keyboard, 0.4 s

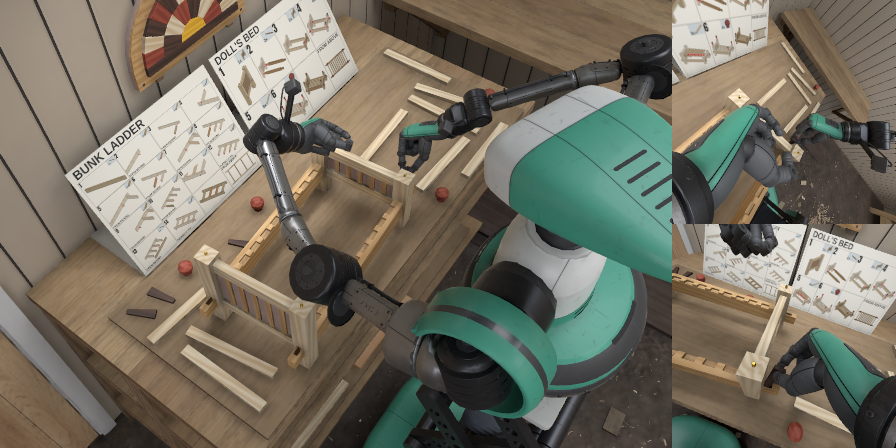R 158 1161 975, -21 92 -33, -81 3 59, 0, tips 17 36 124, 18 53 126, 6 45 63, -10 43 56, -22 41 51. L 31 1031 937, 93 37 -9, 11 -49 -87, 16, tips 17 -25 106, 17 -69 107, 6 -44 74, -9 -41 66, -21 -39 59. Base. Camera 1320, 0 82 58, 100 0 0

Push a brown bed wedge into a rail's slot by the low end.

R> d9 f1 s8 i5 j5 L> x1
